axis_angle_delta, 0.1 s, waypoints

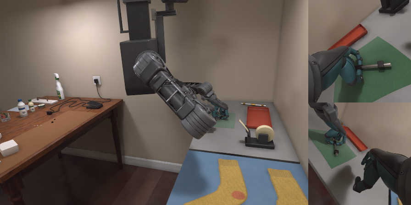R 342 -80 62, 16 0 -99, 98 6 16, 29, tips 16 17 107, 16 77 108, 6 44 74, -10 41 66. L 457 87 -1, 0 1 -100, -94 35 0, 3, tips 15 -33 107, 25 -55 108, 6 -45 63, -10 -43 56. Base. Camera 96 -1162 561, -4 95 -32, 100 2 -8

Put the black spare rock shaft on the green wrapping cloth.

right position: 0.1 0.0 0.0; rotation: 0.42 -0.19 -0.89 0.8; thumb: 0.0 0.0 0.0; index: 0.0 0.0 0.0; middle: 0.0 0.0 0.0; ring: 0.0 0.0 0.0
left position: 0.1 0.0 -0.2; rotation: 0.31 0.36 0.88 0.8; gripper: 0.0; thumb: 0.2 -0.1 -0.1; index: -0.2 0.6 -0.4; middle: 0.0 0.1 0.0; ring: 0.0 0.0 0.0
base: 0.0 0.0 0.0
